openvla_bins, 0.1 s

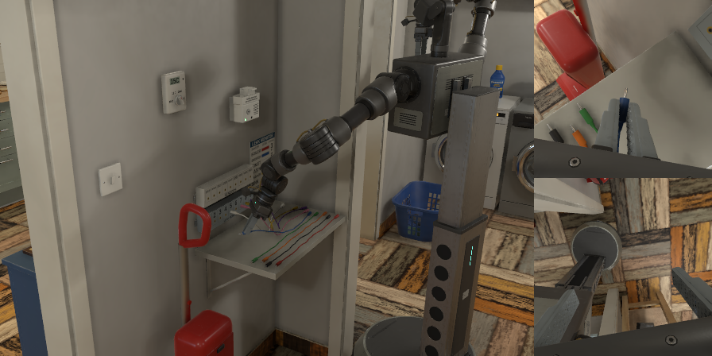R 658 -527 2388, 0 94 34, 45 -30 84, 110. L -73 190 2035, -48 86 19, -20 -32 93, 11. Base. Camera 966, 0 -94 -34

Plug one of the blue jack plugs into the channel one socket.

128 128 128 128 128 128 255 119 124 129 128 141 134 0 128 128 128
